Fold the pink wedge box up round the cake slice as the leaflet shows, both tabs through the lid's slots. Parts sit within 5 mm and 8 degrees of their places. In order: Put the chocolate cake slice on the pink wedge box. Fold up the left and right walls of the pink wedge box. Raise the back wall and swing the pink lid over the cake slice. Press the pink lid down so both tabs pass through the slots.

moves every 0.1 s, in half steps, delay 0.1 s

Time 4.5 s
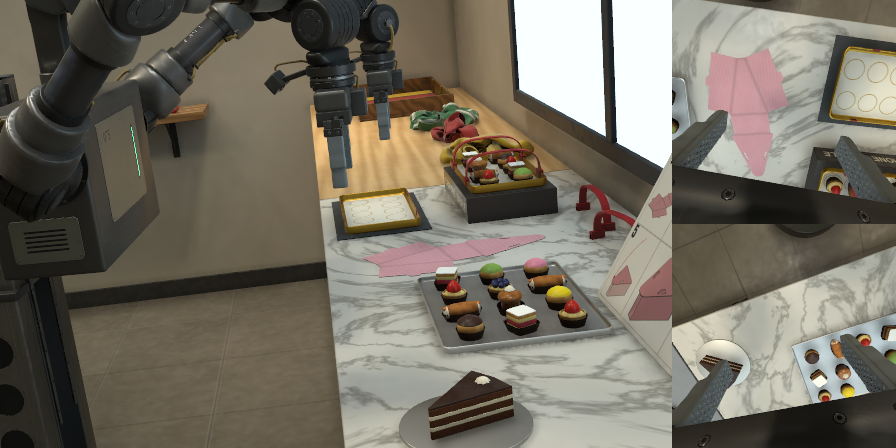C515 R493567576500600500506500600110e436492548 L514578712500600500506500600110e458501741

hold
B505500495
B516500483
B531499467
R508506493 L510504494 B545498453
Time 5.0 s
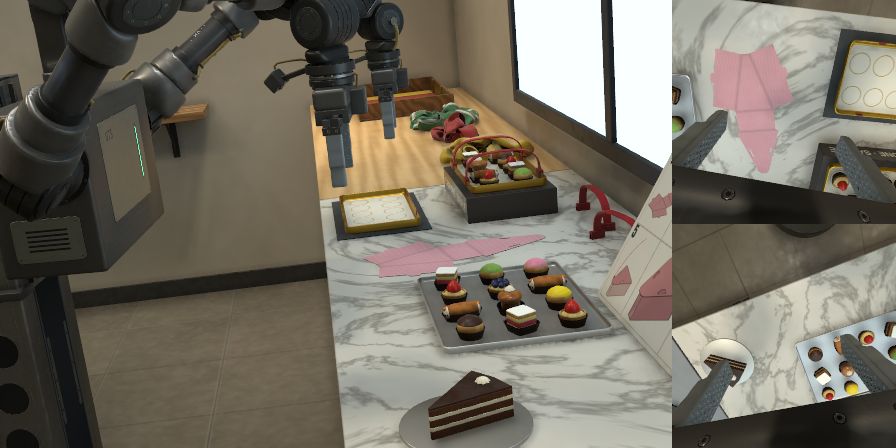C515 R493566573501600500509500600110e437492546 L518577708501600500509500600110e462501739

L512506491 B554497444
B558497440
B556497442
B549498450
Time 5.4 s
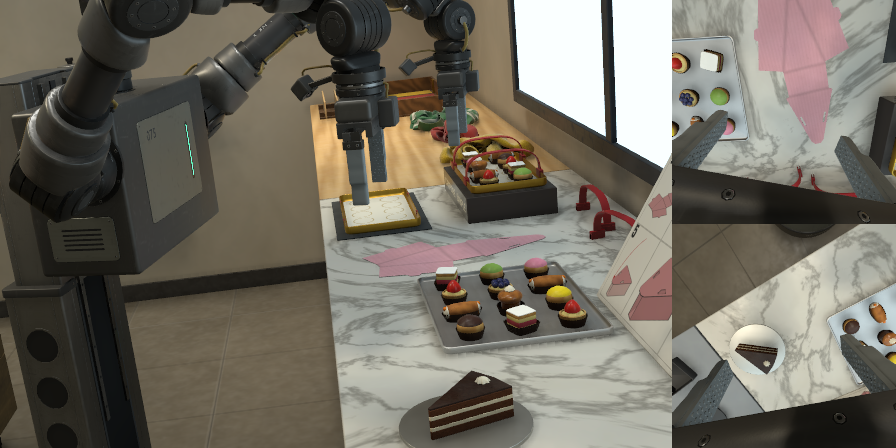C515 R503567548500600500526500597110e441492533 L550579677500600500526500597110e496501719

B538498461
B522499477
R494496506
R493494508 L493494510
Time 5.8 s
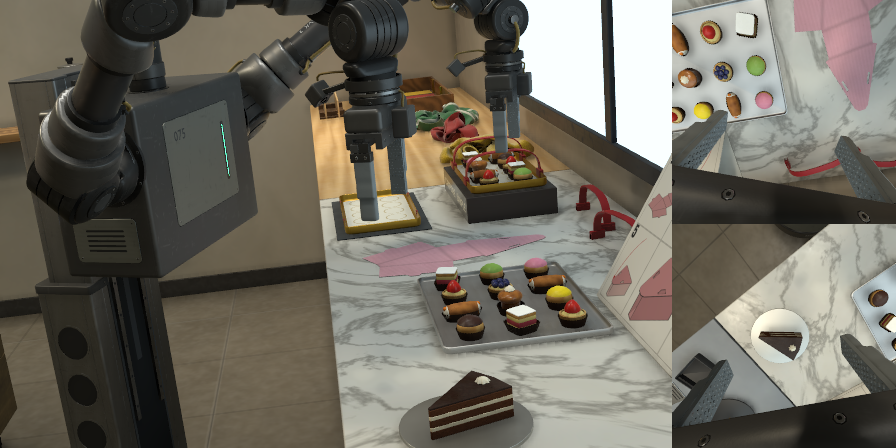C515 R506568532499600500535500594110e443492522 L566579656499600501535500594110e519501700

hold
hold
hold
hold
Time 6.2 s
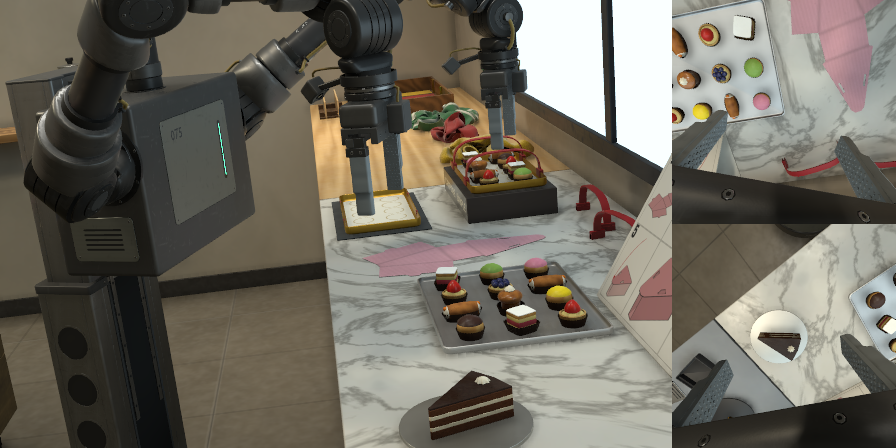C515 R505567534500600500535500594110e443492523 L564578659500600500535500594110e519501701

L498500499
hold
hold
hold
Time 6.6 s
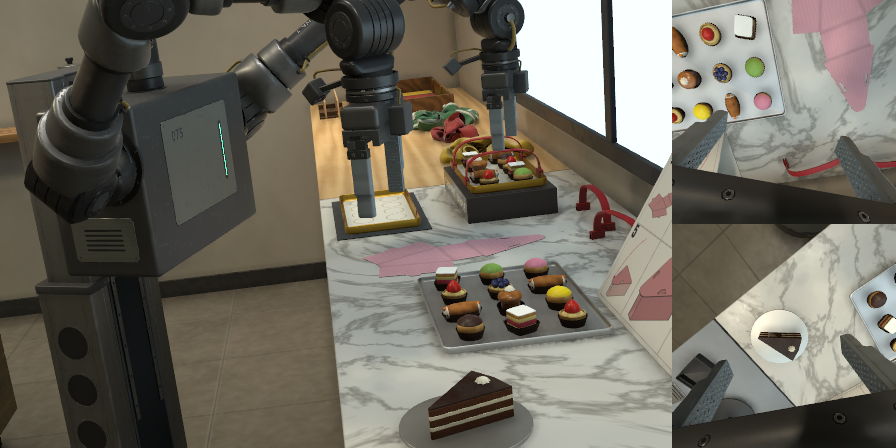C515 R505567534500600500535500594110e443492523 L564578658500600500535500594110e519501701

hold
R501506498500488500467 L497498496500504500460
R504510497500476500500 L493494492500510500460
R507518495500456500500 L486490483500518500460
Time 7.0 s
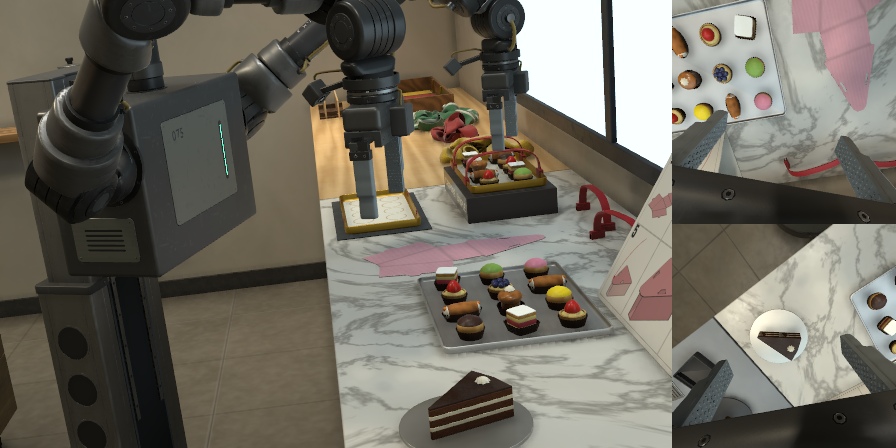C515 R505568533500600500530500595108e443492523 L564578658500600500536500593108e519501701

R511526492500440500500 L483488477500524500465
R512532491500430500500 L481488472500528500500
R512532491500426500500 L481488472502530501500
R512530491500426500500 L480488473502530501500
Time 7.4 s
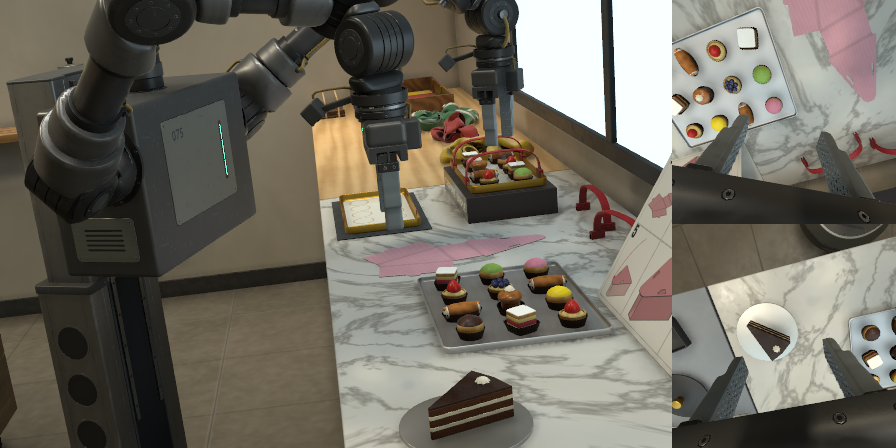C515 R508573532500600500490500600077e445493522 L561576653500600500551500586065e518499699

R512530491500426500500e514518491 L479486475500530500500
R512532491500428500500e515526485 L480488473500528500500
R512532491500428500500e514524487 L480488473500528500500
R513532489500426500500e515524490 L481490472501528503500
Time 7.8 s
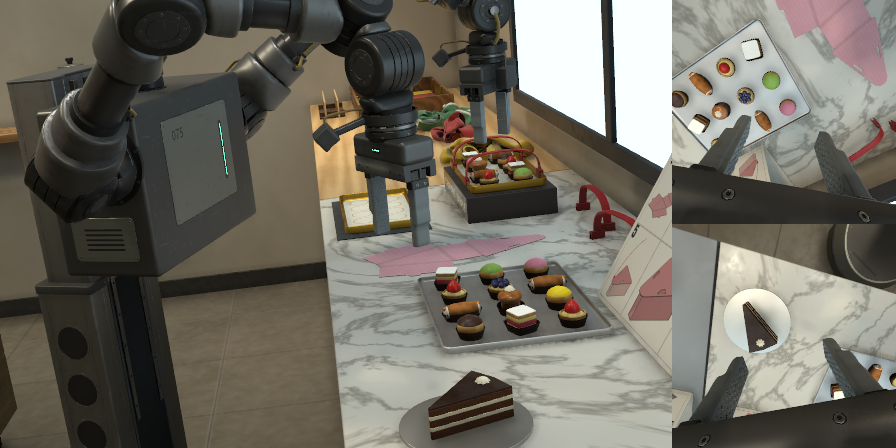C515 R510579530499600500443500582077e448497521 L557573648500600501567500574066e516497695

R512530491500426500500e515524490 L480492473501530503500
R512530491500426500500 L480494473500530500500
R514530491501426498500e514524491 L480494473500528500500
R514530491501426498500e514524491 L480494473500528500500
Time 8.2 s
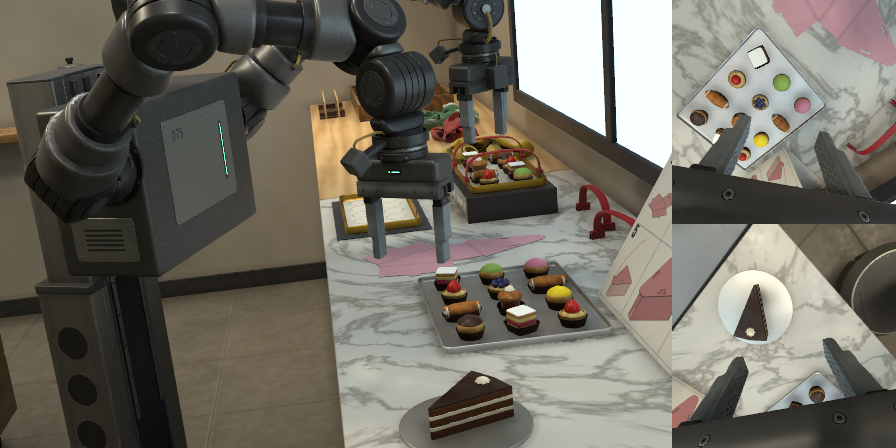C515 R513585528499600500411499545077e451501520 L553572642499600501581500559066e514495691

R512532491498426499500e516530488 L480496473500528500500
R511532488498428499500 L481496472500530500500
R512532491500426500500e515524494 L480498473500530500500
R514530491500426500500e514524496 L480498473500530500500
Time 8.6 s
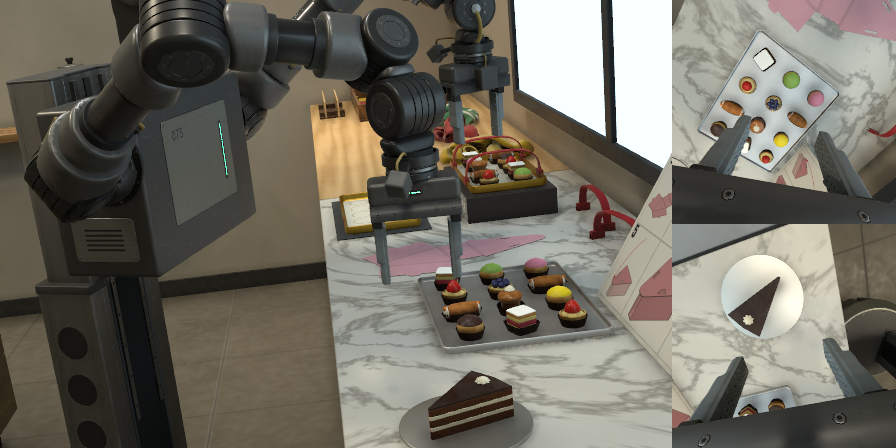C515 R515592526500600500400500496077e454506518 L550571637500600502591500541066e512493688

R511532492500426500500e515522497 L482500474502528501500
R512532491500426500500e515526494 L482500474502528501500
R512532491500428500500e514524496 L480500473500528500500
R512532491500428500500e513530493 L480500473500530500500
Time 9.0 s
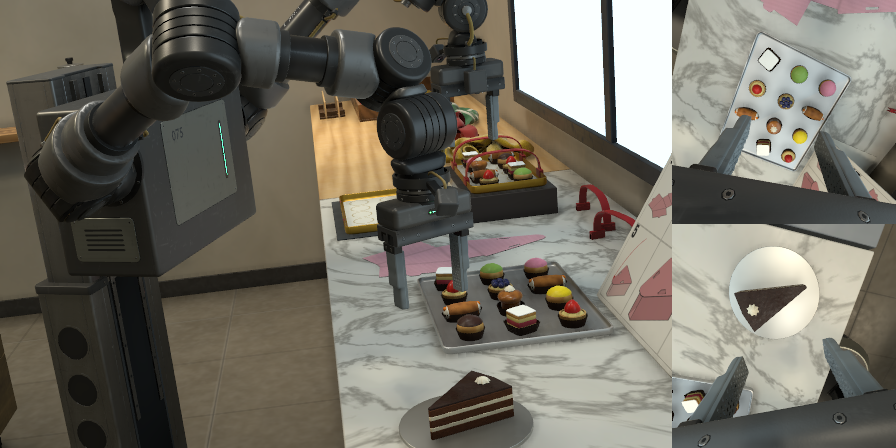C515 R517597525500600500412500453077e457511517 L547571633500600502597500525066e511492684

R514530491500426500500e514526496 L480500473500530500500
R514530491501426498500e513528493 L482500474500528500500
R512532491499426497500e513522498 L481500472500528500500
R512532491498426499500e513526498 L480500473502528501500
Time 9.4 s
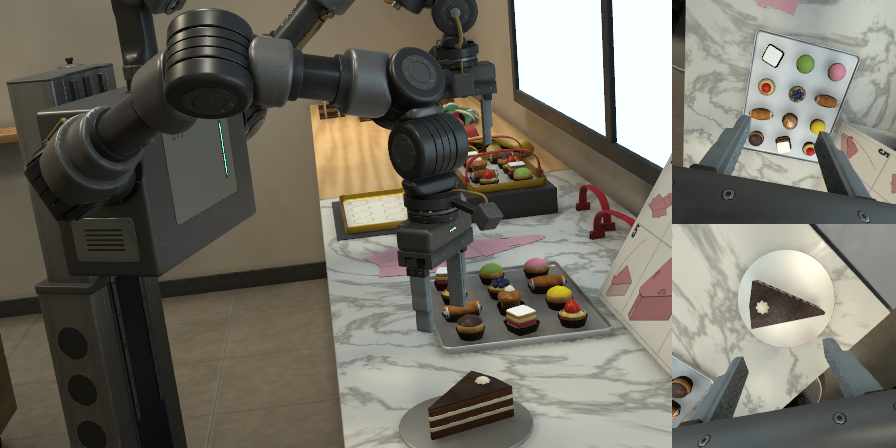C515 R520604523500600500450500413077e460516516 L542571627500600502600500503066e509491680

R512530491500426500500e513524500 L480498473502528501500
R514530491500426500500e514528499 L480498473500530500500
R512532491500428500500e512526499 L482500474500530500500
R512532491500426500500e512528499 L480500473500530500500
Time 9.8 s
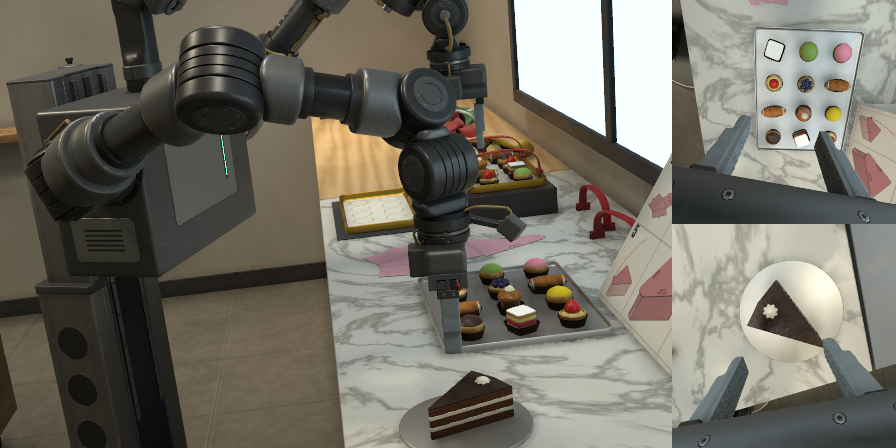C515 R523610521500600500498500400077e462521516 L539571621501600503598500483066e506490675

R512530491500428500500e513528500 L480500473500528500500
R512528491500430500500e512528499 L482500474500526500500
R511526492500438500500e511524501 L485500478500524500500
R507520495500454500500e506516501 L489500483500518500500
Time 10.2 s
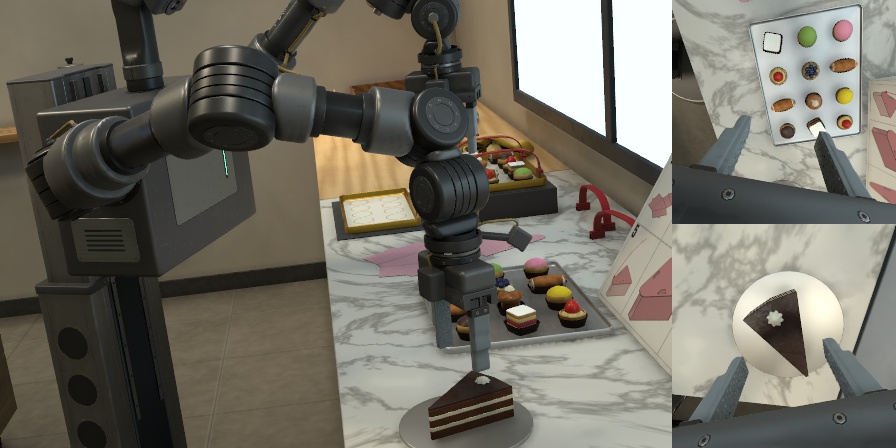C515 R525616519500600500545500411077e465527516 L535571616501600503593500464066e504489672

R505512498500470500500 L492498489500512500500
R503504499501484498500
hold
hold
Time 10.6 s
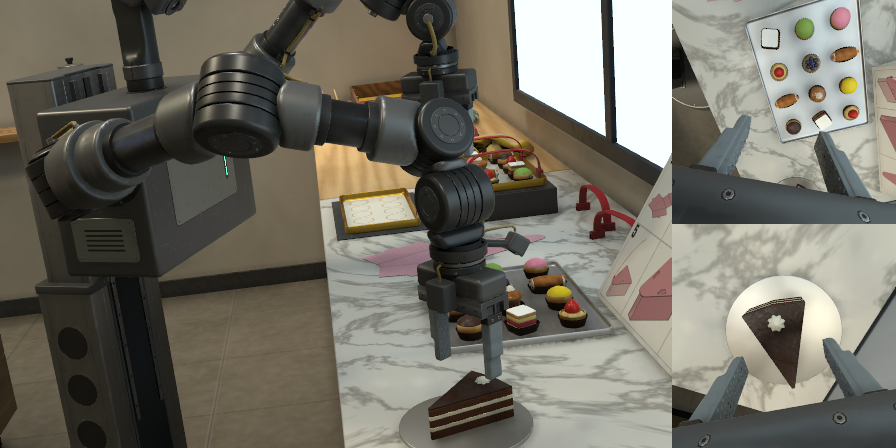C515 R526619518500600500561500421077e467529517 L534571614502600503590500457066e503488669

hold
R500510500497502501489
R499524502
R498544504e507538492
R498558504e506546489
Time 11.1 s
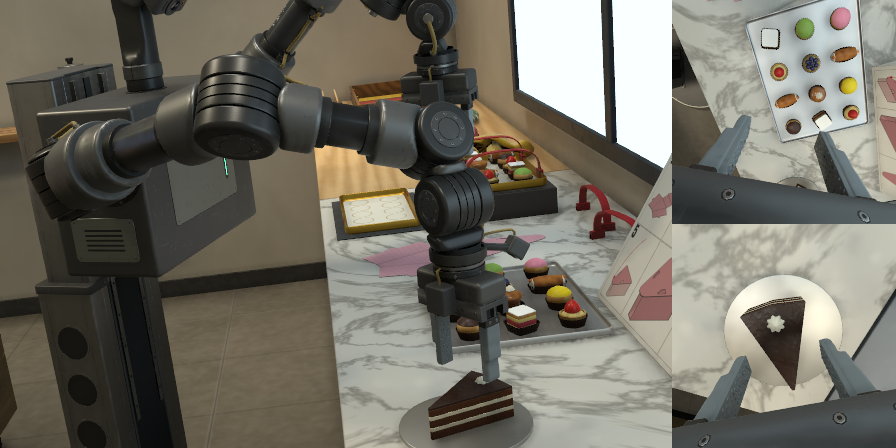C515 R526621518500600499561500421066e467530517 L534571614502600503591500458066e503489669

R497562501e506550489
R500556500e506542494
R499542502e505528498
R499528502
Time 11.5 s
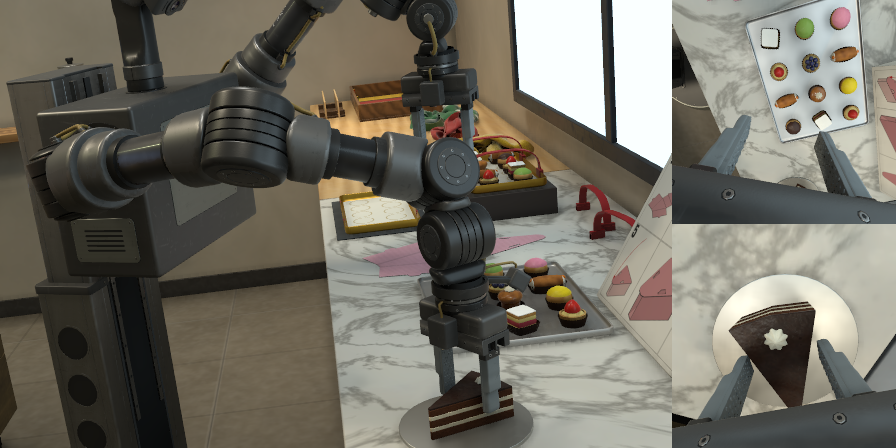C515 R525632519500600499561500421066e468539515 L534571614502600503591500458066e503488670

hold
R500504500
hold
R500500500500500500484
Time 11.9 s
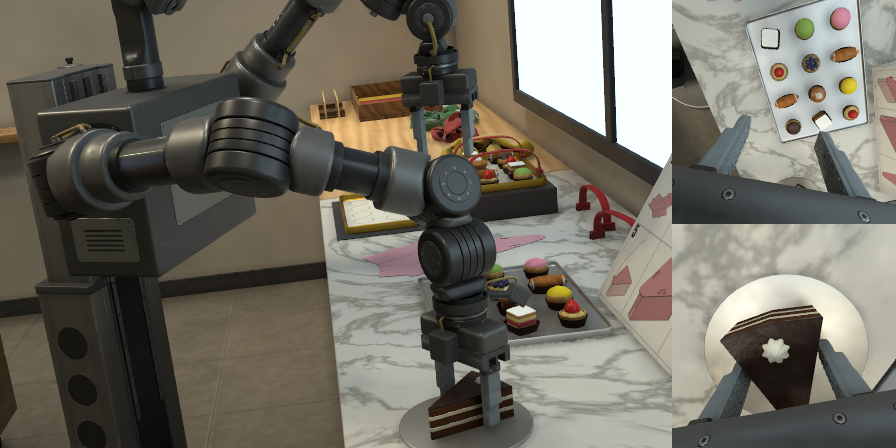C515 R526636519500600499561500421066e469541515 L534571614502600503591500458066e503488669

hold
hold
hold
hold
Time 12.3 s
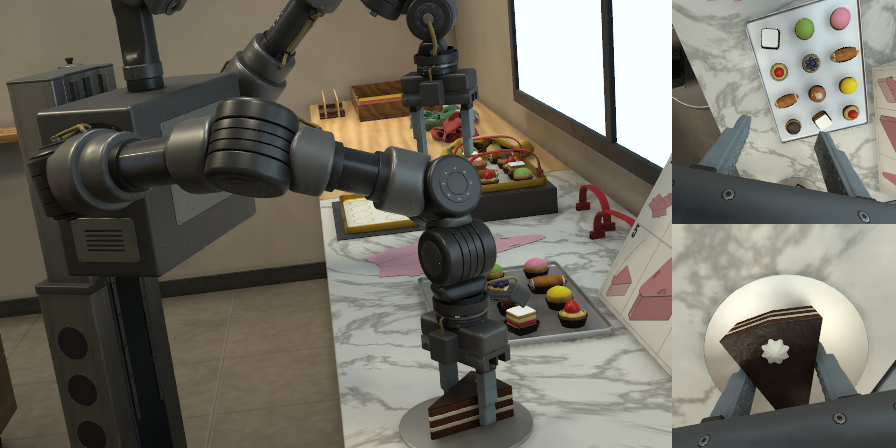C515 R525636519500600499561500421051e469541515 L534571614502600503591500458066e503488669

hold
R500500500500500500494
hold
hold
hold
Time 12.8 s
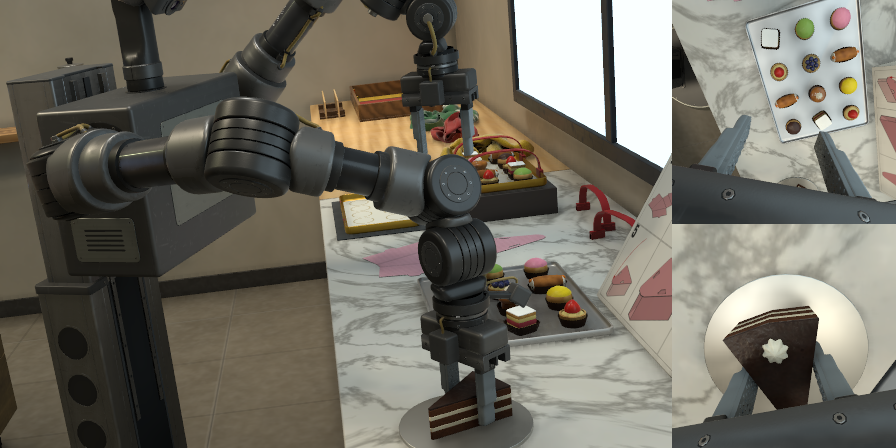C515 R525636519500600500561500421048e469541515 L534571614502600503591500458066e503488669

R500500500500500500493
hold
hold
hold
hold
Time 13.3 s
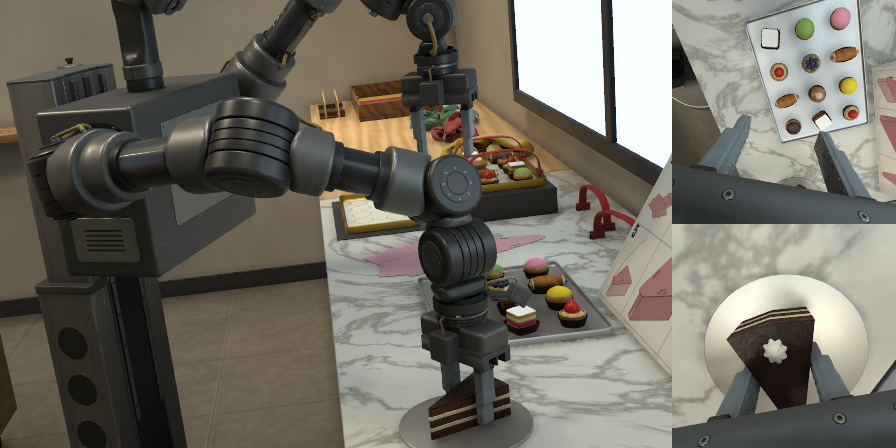C515 R525636519500600500561500421044e469541515 L534571614502600503591500458066e503488669

hold
R500490500
R500476500
R500450500
R498430504500502500500
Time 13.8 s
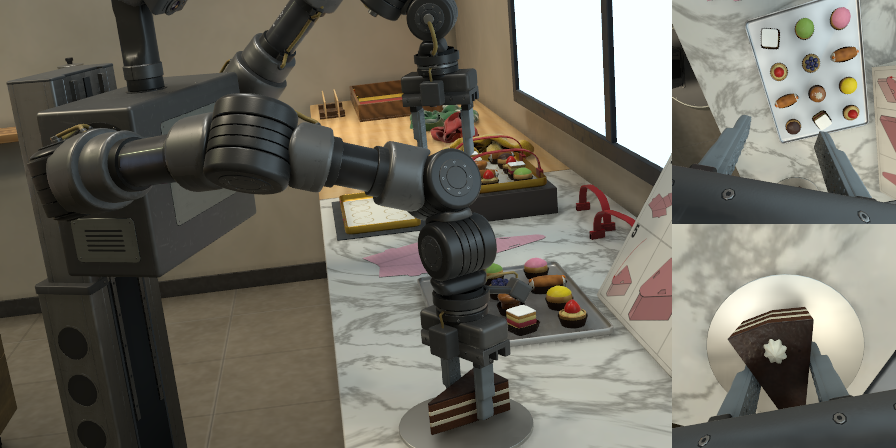C515 R526633519500600500561500421043e468540515 L534571614502600503591500458066e503488669

R497416519500514500500
R491420538500528500500
R488446555500540500500
R485476565500546500500
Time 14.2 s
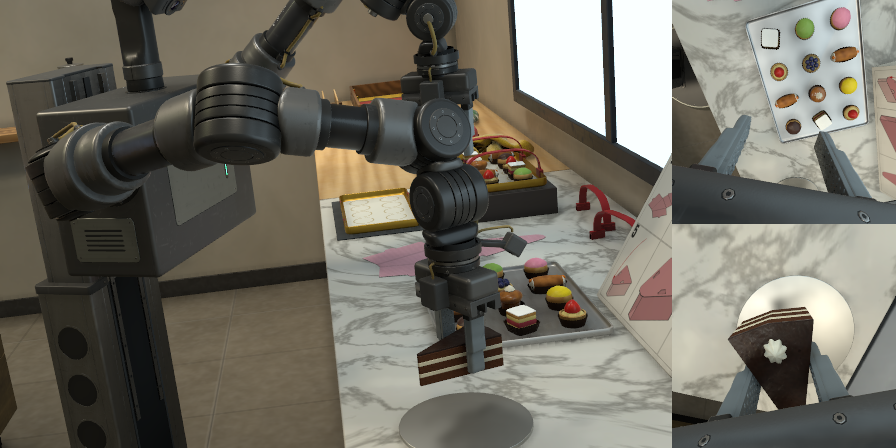C515 R525619522500600500553500415043e466531515 L534571614502600503591500458066e503488669

R485494569500550500500e504490509
R483496570500552500500e507488513
R484494571500554500500e508484518
R483494573502554501500e510486519
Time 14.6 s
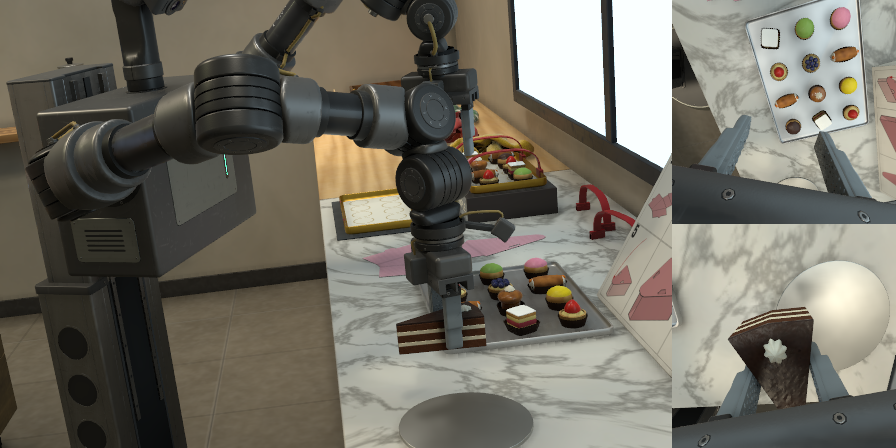C515 R521616537500600499518499402043e466529517 L534571614501600503591500458066e503488669

R483496573502552501500e512488520
R483496570500552500500e514494521
R483496570500554500500e514488525
R483496570500554500500e514486528
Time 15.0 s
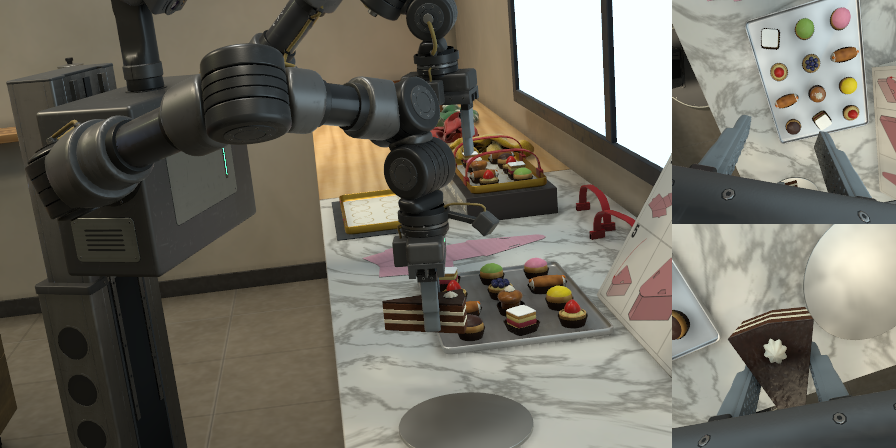C515 R518616551500600499482499402043e468527520 L534571614502600503591500458066e503488669

R483494570502552501500
R484496571502550501500
R485496565502548501500e518496530
R487498554500542500500e514486533
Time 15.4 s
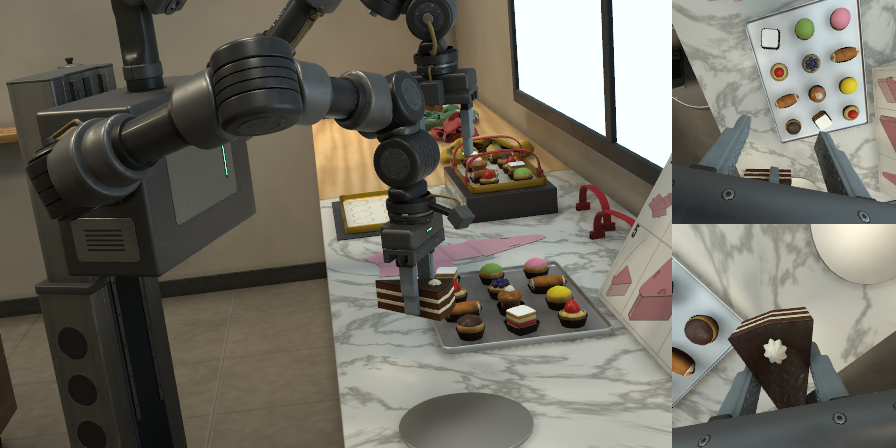C515 R515615565499600500449500414043e471525525 L534571614502600503591500458066e503488669

R490496540500530500500e509486525
R492498527500520500500e506494515
hold
hold
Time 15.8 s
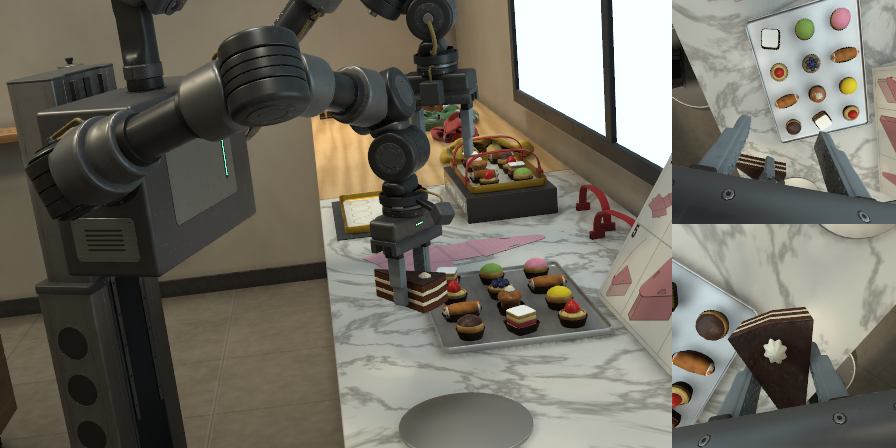C515 R513614572499600500433499425043e473523530 L534571614502600503591500458066e503488669

R500500500
hold
hold
hold
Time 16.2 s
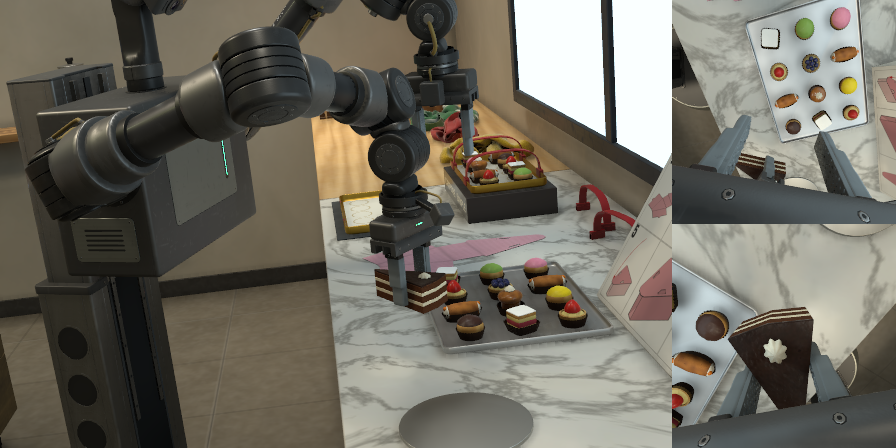C515 R513615572499600500433500426043e474523531 L534571614502600503591500458066e503488669

R500498500
B500500505
B500500514
L499500502 B500500526
L500500504 B500500536
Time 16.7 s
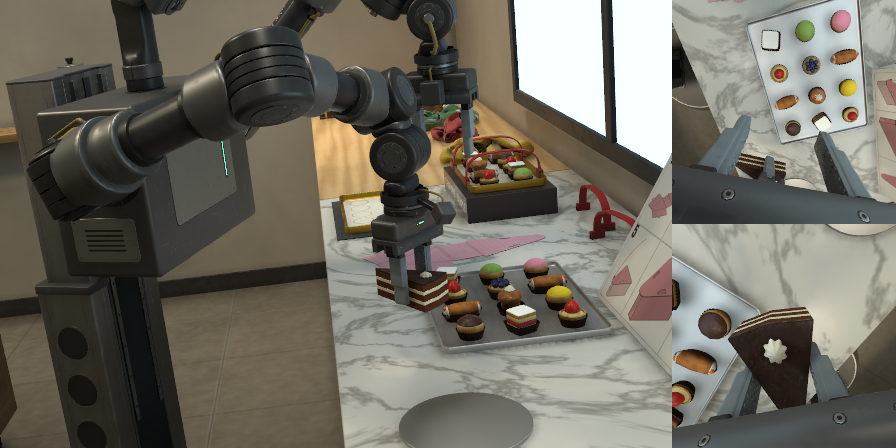C515 R514614573499600500434500425043e475523532 L534571615502600503591500458066e502488671

R502500505 B500500545
B500500554
R501498503 L499500502 B500500561
B501500567
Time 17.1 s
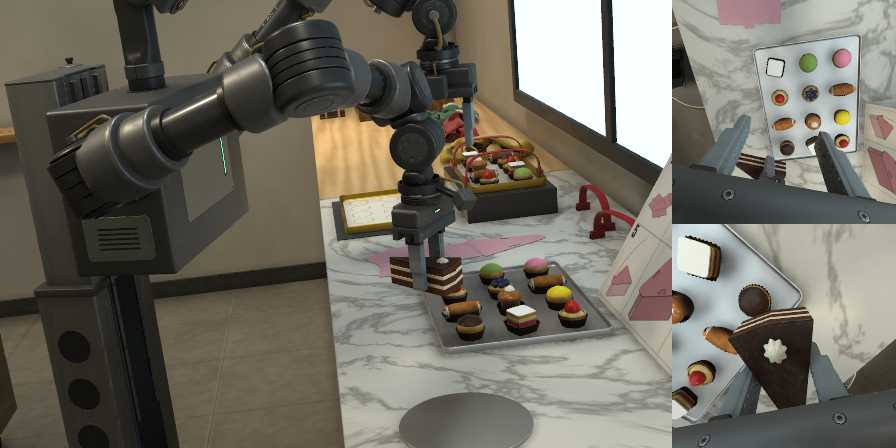C515 R522615589499600500445500417043e489523542 L536571633501600504596500471066e498488684

B501500574
L500500504 B501500578
R499500502 B501500582
B501500582
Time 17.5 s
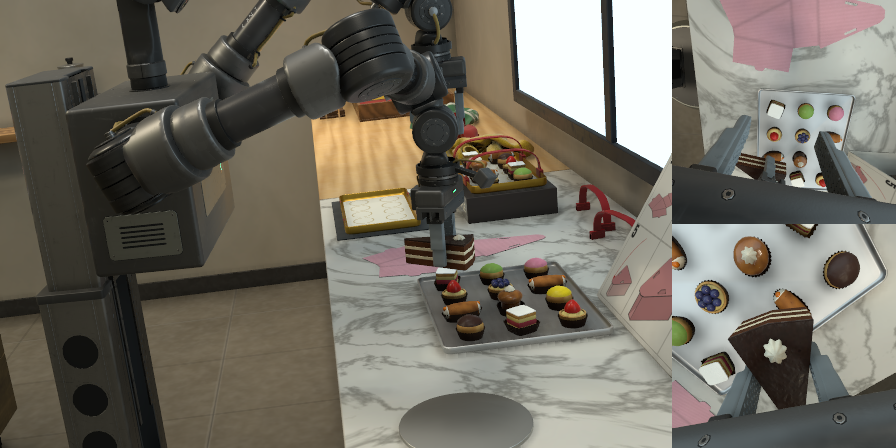C515 R530614615499600500463500407043e508523563 L535571662500600504600500492066e487488703

L498498499 B501500583
B501500582
B501500580
B500500575
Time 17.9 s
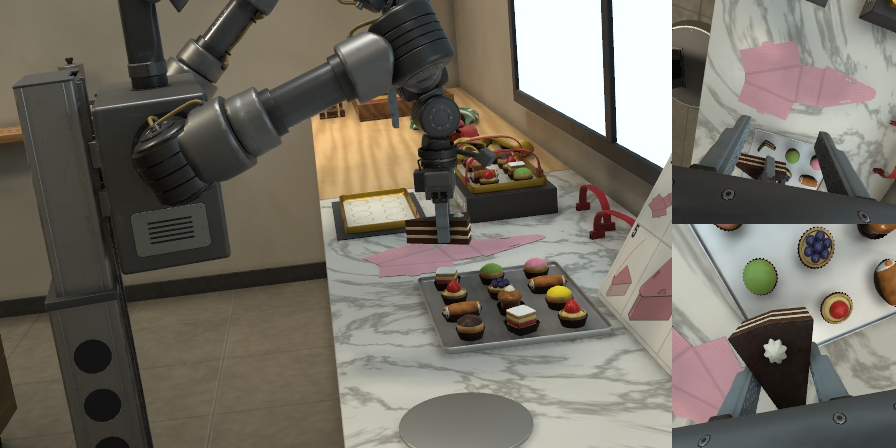C515 R533615647499600500487499401043e524523590 L526571693499600504599500516066e470488722

B501500569
B501500563
B501500555
L502500496 B500500548
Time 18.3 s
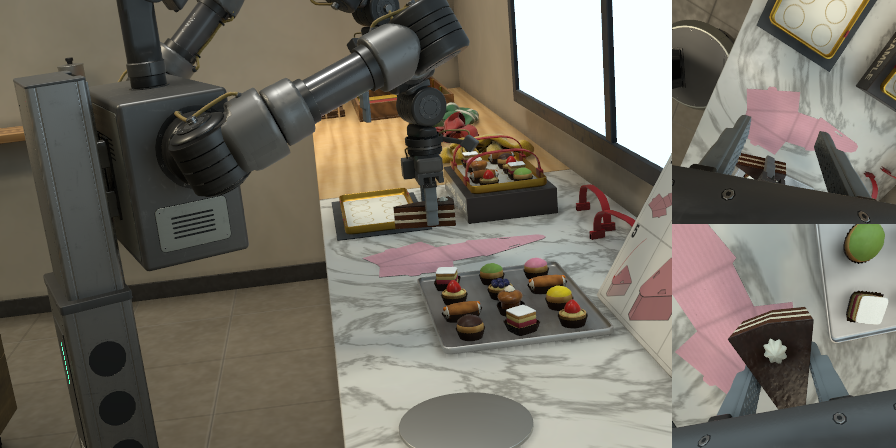C515 R529614674499600499507499400043e532523617 L513571718499600503593500536066e452488734

R501498498 B501499538
B501499527
R502498496 B501499518
R502500496 L502500496
